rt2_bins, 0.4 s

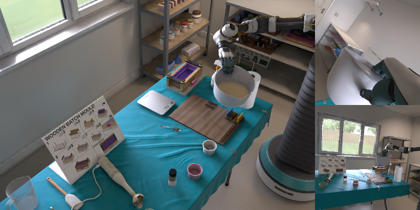R 492 -518 392, 41 33 -85, 66 53 53, 5, tips 16 36 125, 20 60 125, 4 52 126, -12 59 121, -27 81 108. Base. Camera 1914 -84 1434, -63 -40 -67, -54 84 0

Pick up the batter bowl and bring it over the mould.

0 128 128 128 128 128 128 255 127 128 127 128 128 128 128 128 128 128 128 128 127 127 129 74 108 141
